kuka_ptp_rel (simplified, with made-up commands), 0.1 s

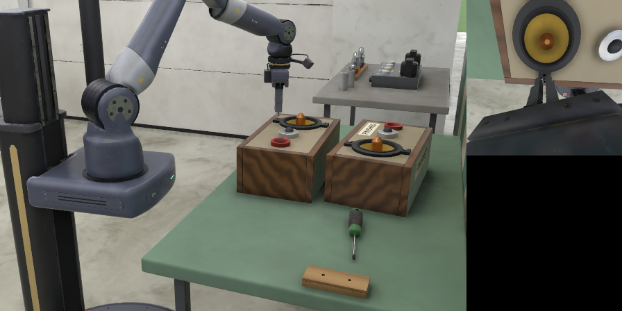R joints -50 43 68 0 69 -145, 400 405 175, 0 0 -100, 25 -97 0, 9. Torso joints 465. Base. Camera 674 -1136 575, -24 91 -33, 97 26 0

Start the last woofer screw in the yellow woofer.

PTP_REL {A1 -0.04, A2 0.16, A3 -0.12, A4 -0.05, A5 0.07, A6 -0.11}
GRIP(0.0)
